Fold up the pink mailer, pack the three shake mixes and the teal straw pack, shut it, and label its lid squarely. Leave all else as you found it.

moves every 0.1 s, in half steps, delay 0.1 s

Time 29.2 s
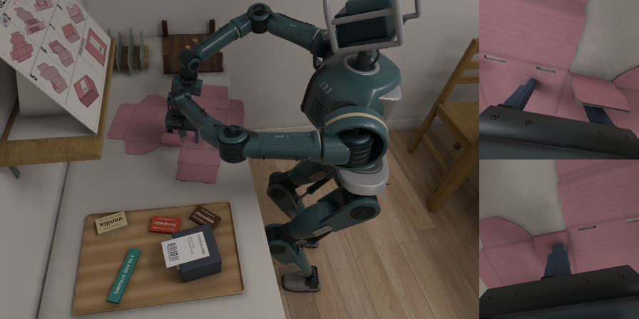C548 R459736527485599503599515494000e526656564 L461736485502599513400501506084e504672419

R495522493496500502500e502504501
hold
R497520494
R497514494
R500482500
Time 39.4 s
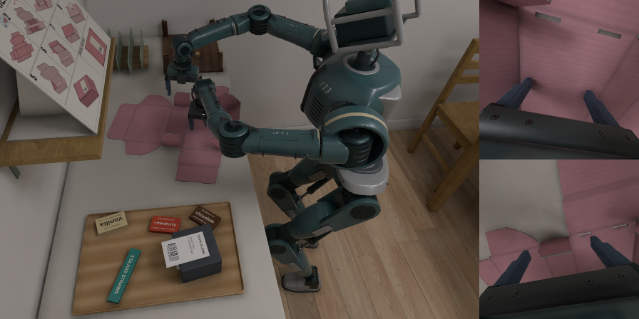C548 R460728536500600500600500492110e527656566 L480736500502599514400501507096e505671424

R550478497499500490500
R556468495499500481500
R569472496497498473500
R581482495498498467500
R587500497498500467500
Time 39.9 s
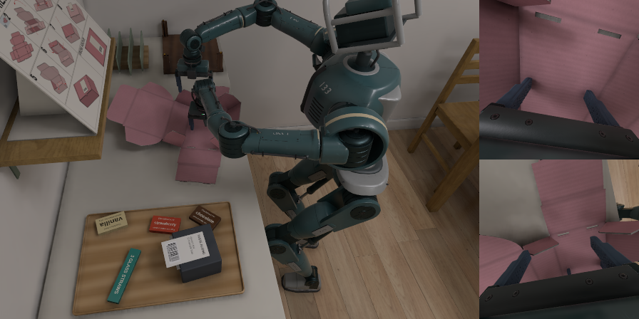C548 R471718534508600499599492492110e531651571 L480736500502599514400501507096e505672424

R585518496498500471500
R580534497498500476500e517508523
R565544498
R541540500
hold
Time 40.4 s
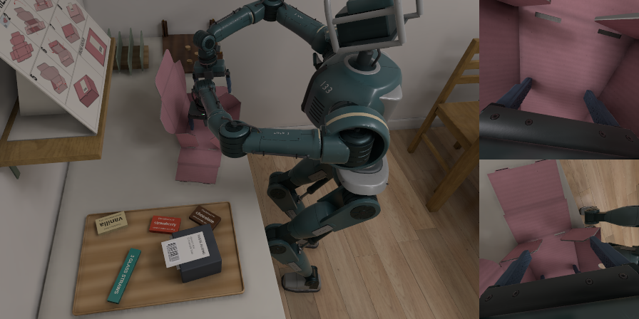C548 R491719533520598498598480492108e538650579 L480736500502599514400501507096e505672424

hold
hold
R501532503501500503500
R502538501502500513489
R496536502
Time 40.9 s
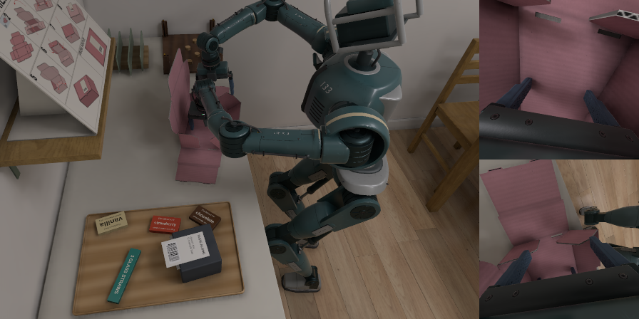C548 R492720533516599498598484492108e538650580 L480736500502599514400501507096e505672424

R485530503499498495477
R481534505500500493500
R481536505501500498475
R481538505501500503500
R483542506500500507474
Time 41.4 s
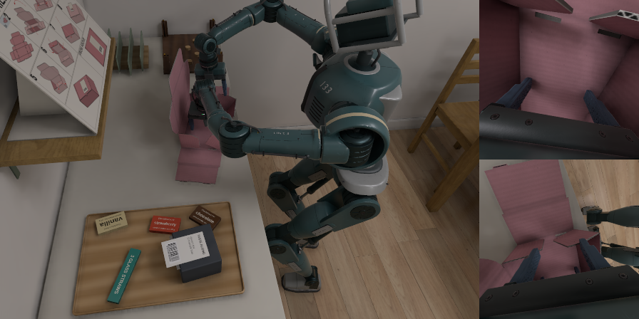C548 R488720533517599498598483492068e537651579 L480736500502599514400501507096e505672424

R483544506503500515500
R485544505502500520500
R493540505503500515500
hold
hold
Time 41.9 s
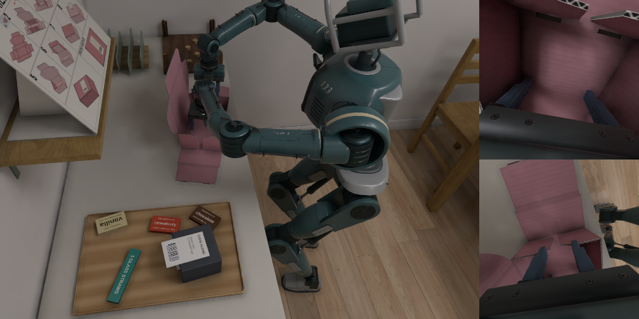C548 R484722533504600499600496492045e538651580 L480736500502599514400501507096e505672424

hold
R504540505 L501494482499502502460
R507540504 L503454463499502502460
R509540505 L498414455501500503460
R511540504 L499404453500496500460
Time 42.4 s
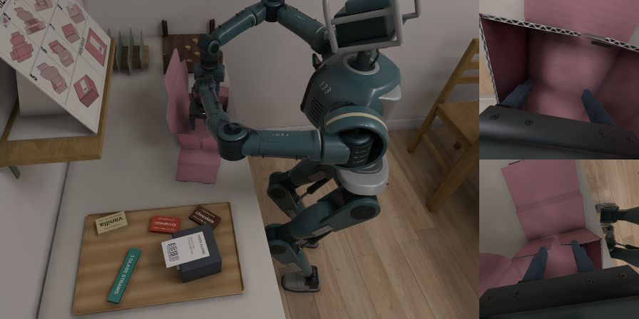C548 R484722533504600499600496492045e539651581 L481727494501599514400500507078e503667416

L498414446498486499460e497448441
L496432435497470498460e502452439
Re498508499 L495458428496454495460e505468438
L493486427496444495460e509486436
L491498428496438495460e510488441
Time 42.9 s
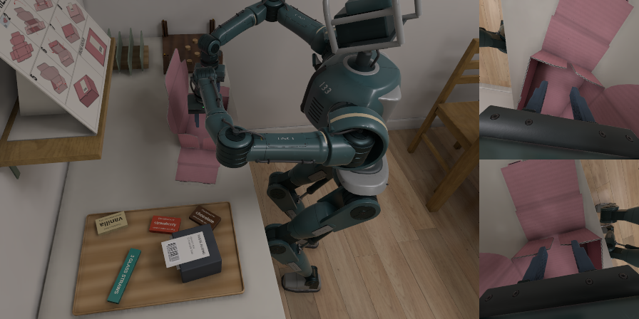C548 R484722533504600499600496492045e539651581 L481712478499599512402501482037e504658404

L489502427494438494467
L488504424494438494500
L488510420496436495500
L487518419496436495500
L484524415494436494500
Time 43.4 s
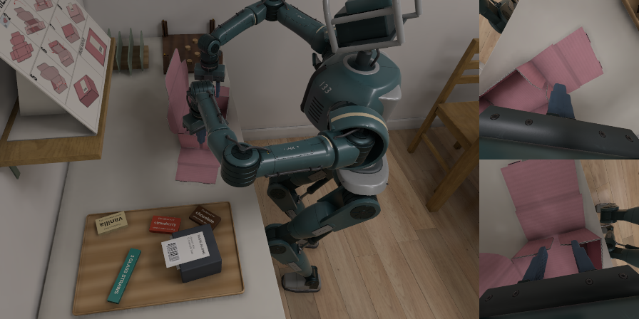C548 R484722533504600499600496492045e539650580 L478713456497600507432503427000e509657384

L485524413494436494500e526504443
L485524413496436495500e527502444
Re499516502 L485528413495438497500e528504451
L487540419493442496500e522512462
L490566446490458497500e507526483
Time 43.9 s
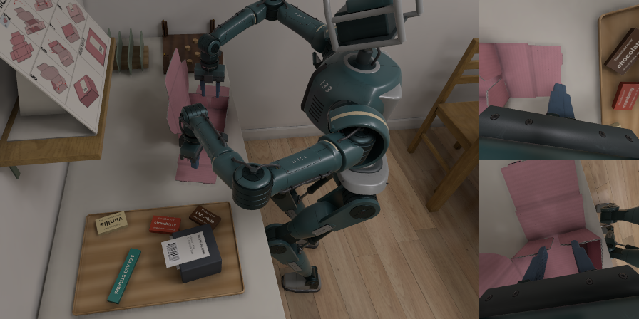C548 R484722533504600499600496492045e539650580 L475720433499600501481500402000e515659371

L492586477488476500500e496530507
L499580497491492500500e491530516
L498550503e494518510
L498536503
L497532505
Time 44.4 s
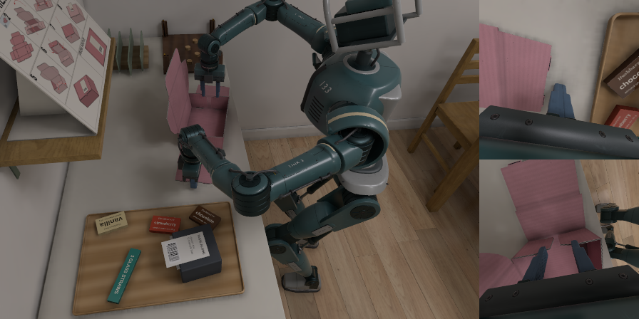C548 R484722533504600499600496492045e539650580 L475736430500600495492495400000e514665373

L498522503
hold
hold
L501510519
L503506532
L503506539
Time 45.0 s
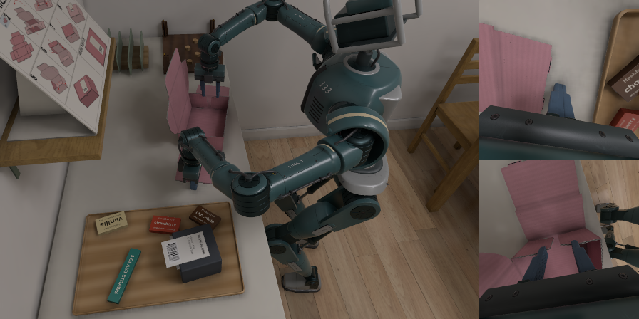C548 R484722533504600499600496492045e539650580 L474737430500600494493494400000e514665374

L502504529
L501500519
L501494519
L501486519
L501478519
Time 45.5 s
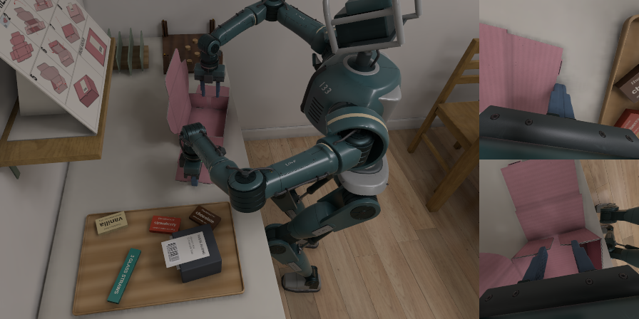C548 R484722533504600499600496492045e539650580 L475737434500600493493493401000e512665377

L501476522
L501476523
L501476523
L501476523
L500474528
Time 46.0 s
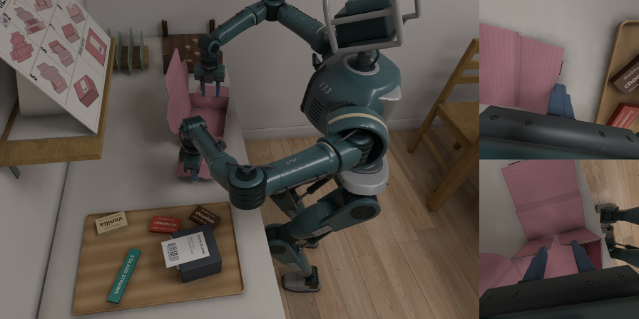C548 R484722533504600499600496492045e539650580 L475731436500600493493493400000e512663377

L501474531
L501484526
hold
hold
hold
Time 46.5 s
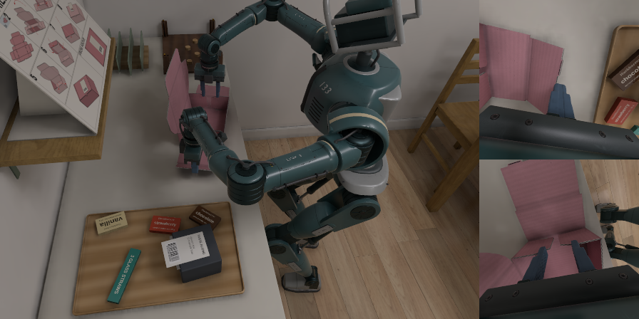C548 R484722533504600499600496492045e539650580 L475725439499600493493493400000e511661379

L499528497e502504492
L498552483
L498560476507502500500
L498550480511502497500
L499530497517502498500
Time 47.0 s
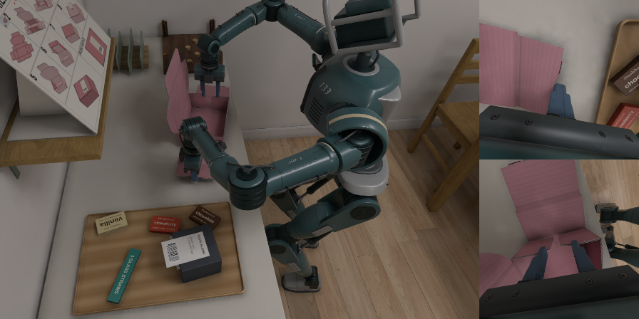C548 R484722533504600499600496492045e539651580 L475734434499600496492496400000e513665374

L500512516522500499500
L501496523530500496500
L501484523535502495500
L502472524539502497500
L501464526539502497500
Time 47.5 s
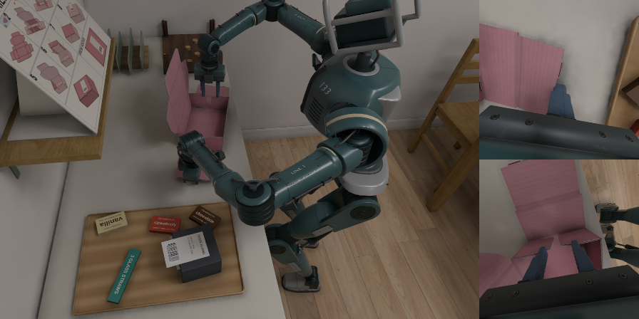C548 R484722533504600499600496492045e539651580 L475735436501598520493520402000e519668366

L502456529537502496500
L503448532530500496514e514496483
L503438539520500498500e502484497
L502432549508502498533e484472516
L504442562e474476529
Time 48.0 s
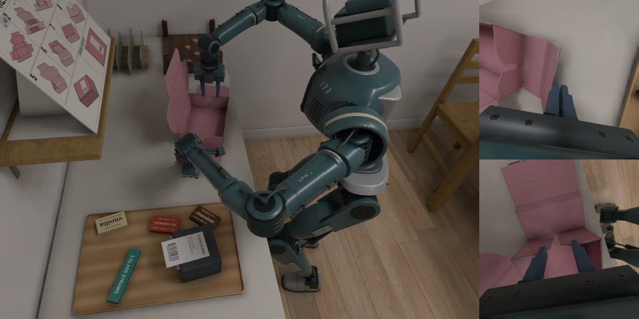C548 R484722533504600499600496492045e539650580 L475722442503590543493543410008e522667362

L505454572501500498540
L506476577504500500500
L505498579507500500536
L506518570510502499500
L505528560511502497529
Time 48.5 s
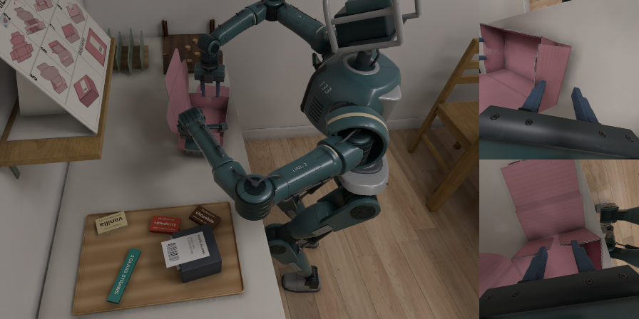C548 R484722533504600499600496492045e539650580 L477713459503589546493546412053e515664371

L505536547513500498500
L502538536510500499500
L502528520505502499500
L500514509
L498506503500500500500
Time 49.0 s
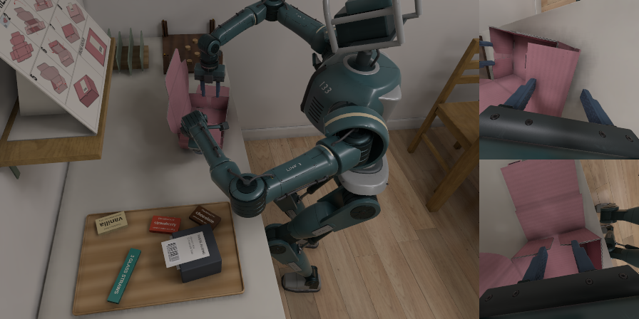C548 R484722533504600499600496492045e539650580 L478720470504584554493554416082e513671376

hold
hold
L496504511498500499484
L496506523494498499473e486488524
L497502530483498502500
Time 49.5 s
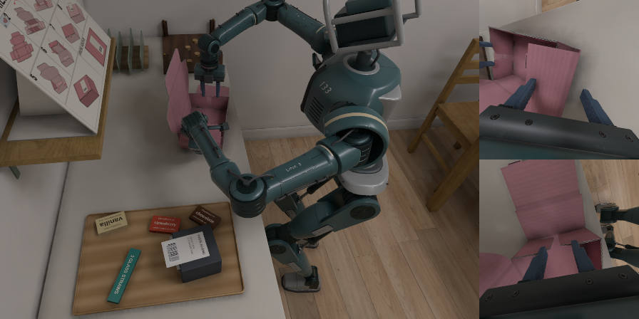C548 R484722533504600499600496492045e539650580 L478720470504584554493554416081e513671377

L497498533475498504480
L499500534470500504500
L499504534467500502494
L498512520464500502500
L496518507461500503495
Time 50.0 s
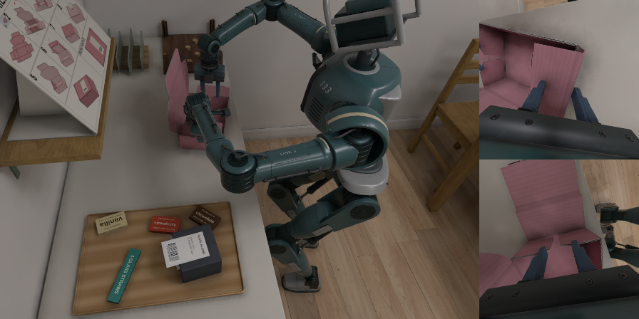C548 R484722533504600499600496492044e539650580 L478720479502595532493532405049e505662395

L491526500462500506500
L487532499465500512497
L479534500472498521500e496486548
L472532500480500530500e498484531
L469526498489500535497
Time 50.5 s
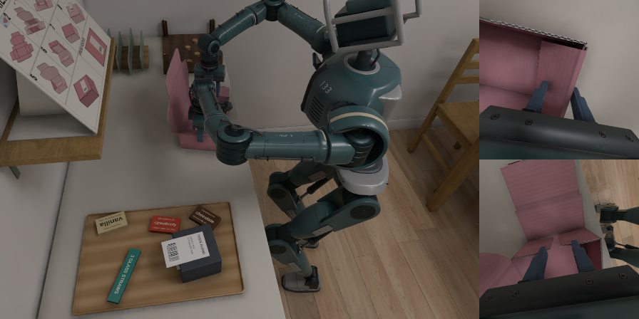C548 R484722533504600499600496492044e539650580 L476725479493600504493503400042e503658408

L469520498493502537496
L470518499494502538500
L473516499496504539500
L476514498496504539500
L479514497496504535476e500496512
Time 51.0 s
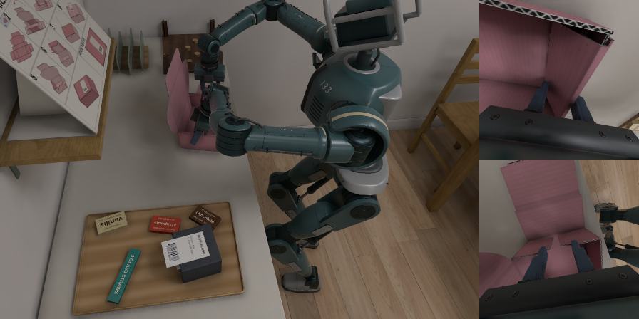C548 R485722533504600499600496492044e539650580 L470729478460592496493493401038e503656411

L486510492497502521500
L493508489500502509500
L496508495499500502490
L498510499498500499491
L497510501498500499492
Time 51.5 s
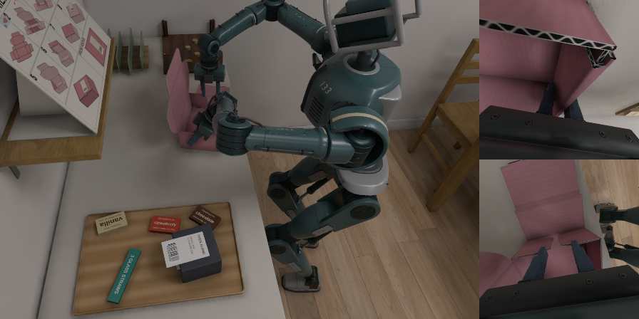C548 R485722533504600499600495492044e539650580 L467729475444583496493490401017e503655410

R509540505501500498503 L498508503497500498493
R509540505501500498503 L498508503501498498494
R507540504501500498503 L500506504508498498494
R507540504501500498503 L500504504513498498494
R507540504501500498503 L499504502515498497495
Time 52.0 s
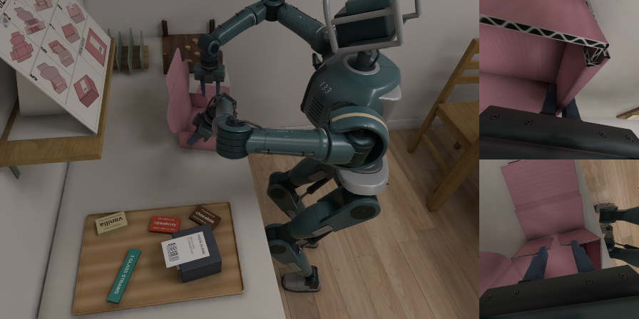C548 R485722533505600499600495492044e539650580 L466729475445584501492496400010e504656407

R509540505501500498503 L499502502510500499495
R508540507501500498503 L499502502501502498495
R508540507501500498503 L499502502497502498500
R508540507501500498503 L499502502498502499500
hold
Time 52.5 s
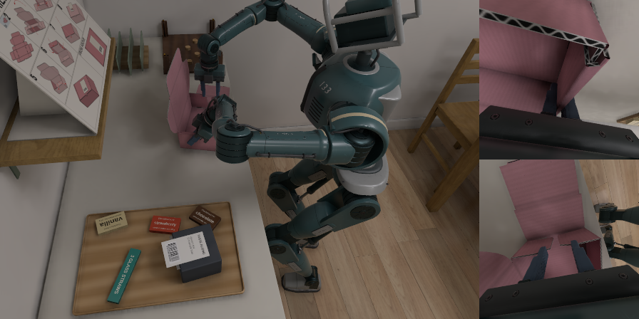C548 R485722533505600499600495492043e539650580 L466729475445583504494500400009e504656405

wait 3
L499512502501502498505
L501522503
L501532503e499512506
L501542503
L501552503499502497505
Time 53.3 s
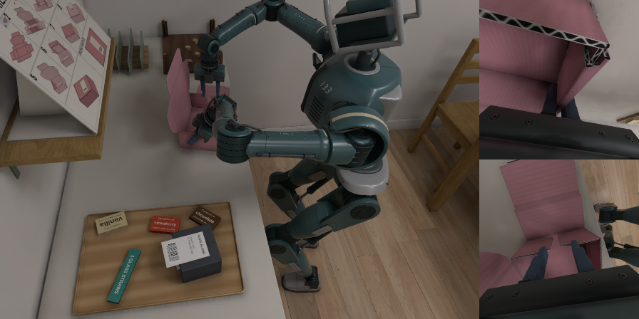C548 R485722533505600499600495492044e538650580 L466730475444583503494500400009e504657406

L501558503500502496510
L501544503500502496508
L498534499
L497532498495500501500
L496532495488500505500
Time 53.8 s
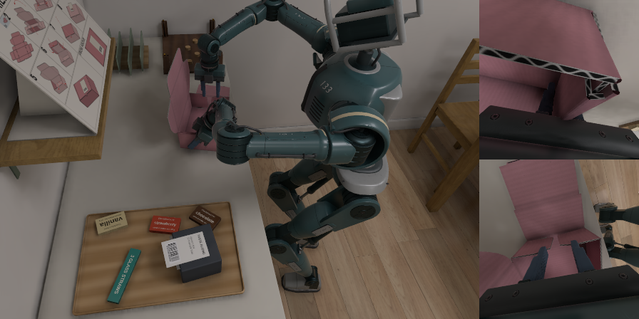C548 R485722533505600499600495492043e538650580 L467734476447585505493501400017e503659406

hold
hold
hold
hold
R501540503 L496512500501498505500
R497540501 L495498501506498506494
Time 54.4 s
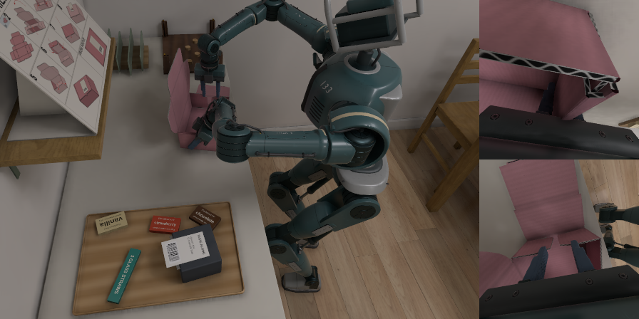C548 R485722533505600499600495492043e538650580 L467734475447585502492497400017e503659407

R494538499500500500503 L495496501
R490530497500500500494 L495498501501500505500
R494498494 L496502502501500503497
R498464496502504501494 L496502500
R499462513501526503500 L491504488500500500497
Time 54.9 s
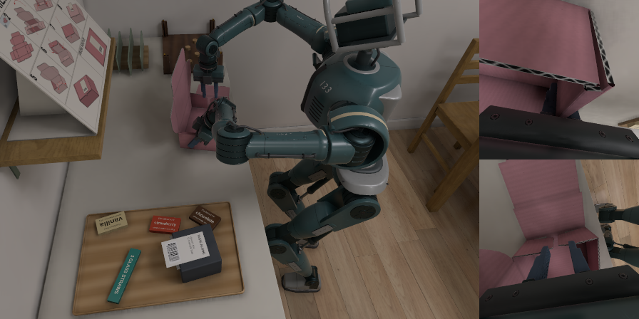C548 R484722532506600499599494492036e537650579 L467733475446584504493500400010e504659406

R502484533501548503494 L483504474e503490479
R501506547502562501500e526498524 L479504468
R501510547502562501494e521494519 L479504468
R501506547502562501500 L480504466
R501508547501564503494 L479504465
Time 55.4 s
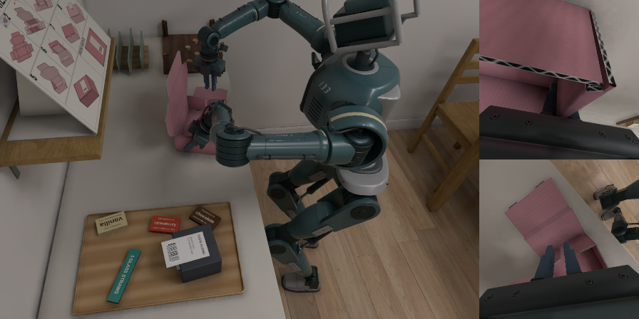C548 R484718541504600499586496448017e544648584 L462733469446584504493500400009e504657400

R499510546502564501500 L479504468
R499512546502562501497 L478504467499500502500
R494516543502562501500 L479504465
R486524536503562502497e502500501 L479504465
R475536527505560503500 L478504467
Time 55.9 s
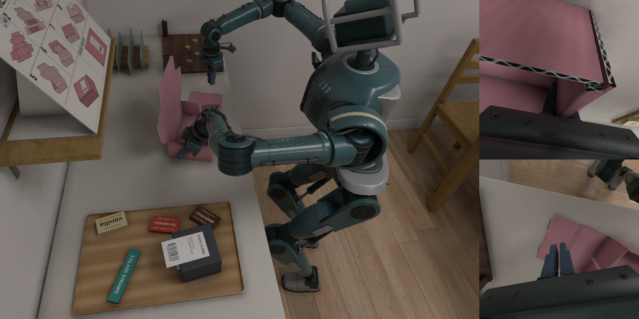C548 R484721553502600499544498410001e547650588 L458733461446584504493500400009e506657393

R467546518506558501500 L479506468
R460558514506558501500 L487516479
R458560508508554502500 L493528492500500500507
R472554505505534503500 L498530496
R487542499502512501500
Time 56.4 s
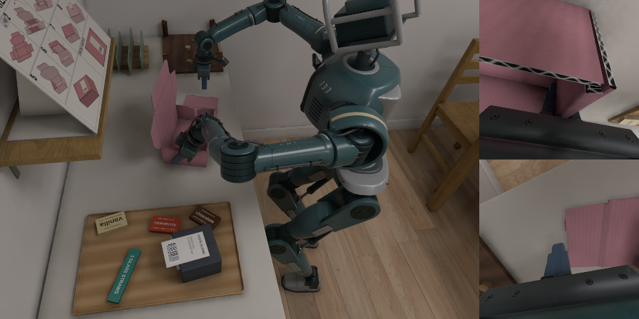C548 R476732557501600504498504400000e541654583 L455733456446584504493500400015e507657390

R497536498 L496524495
R498532496
R498522499
hold
hold
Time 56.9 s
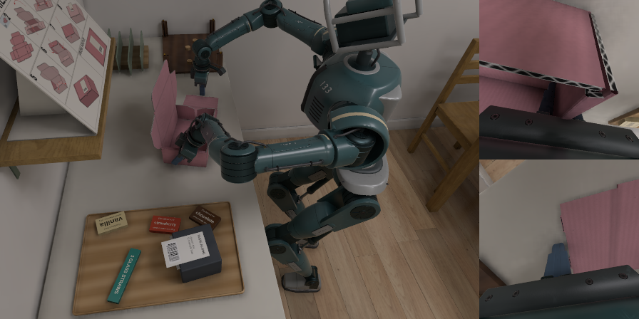C548 R474739557500600505492505400000e539657581 L455734456447585504493501400016e507658390

R500514491500502500500
R503510483500506500500e498492496
R501508478
R500508475
R500504479
R500498484
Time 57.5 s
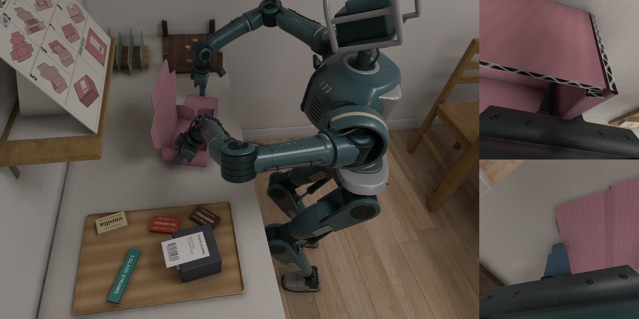C548 R475739555500600506489506401000e538656580 L455734456447585504493500400016e507657390

R498490483
R497482485
R496476484
R497476482
R498476480
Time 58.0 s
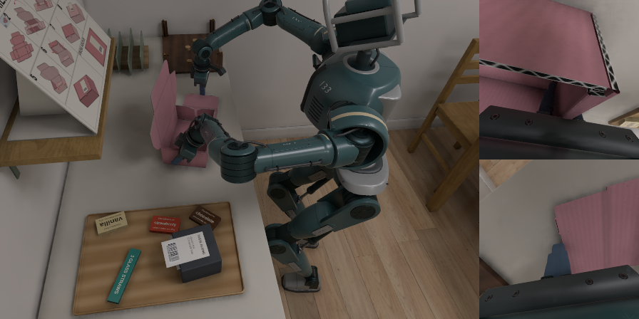C548 R475735554500600506489506401000e538654580 L455734456448585504493500400016e507657390

R497476477
R497474473
R496474470
R498484476
hold
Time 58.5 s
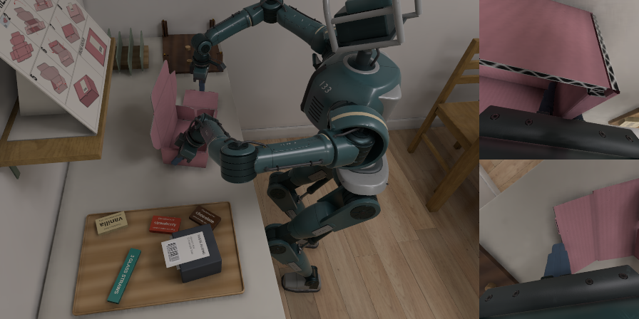C548 R474728551500600507489507401000e538651580 L455734456448585504493500400016e507657390

hold
hold
R499528502
R500550516
R502560524494498499500
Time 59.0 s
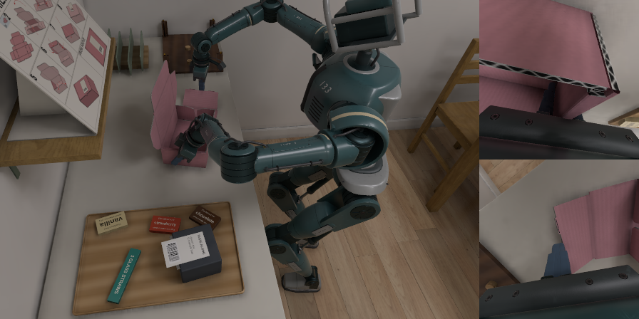C548 R475731552500600506489506401000e538654581 L455734456447585504493501400016e507657390

R501552522488500500500e509524512
R500532507483500502500
R497512489478500501500
R497494477471498502500
R495484481464498502500
